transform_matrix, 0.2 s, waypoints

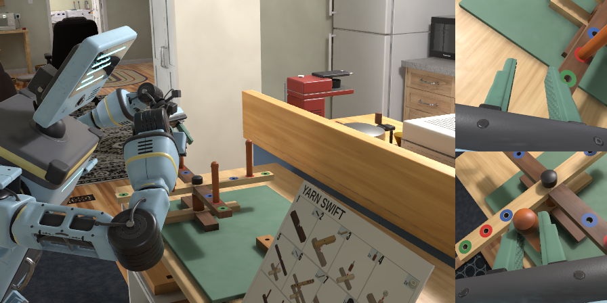R 407 99 223, 6 78 -63, 100 -8 0, 17. L 386 483 164, 58 -49 -65, -64 -77 0, 33. Base. Camera 664 -1414 682, -7 96 -28, 100 6 -3
right matrix: 0.053 0.997 0.061 0.407 0.624 -0.081 0.777 0.099 0.780 -0.003 -0.626 0.223; gripper: 0.017
left matrix: 0.498 -0.642 0.582 0.386 -0.414 -0.766 -0.491 0.483 0.762 0.003 -0.648 0.164; gripper: 0.033
base: 0.000 0.000 0.000

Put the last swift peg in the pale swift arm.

right matrix: -0.047 0.996 -0.071 0.353 0.622 0.085 0.778 0.136 0.781 -0.007 -0.624 0.216; gripper: 0.000
left matrix: 0.498 -0.642 0.583 0.386 -0.414 -0.766 -0.491 0.483 0.762 0.003 -0.648 0.165
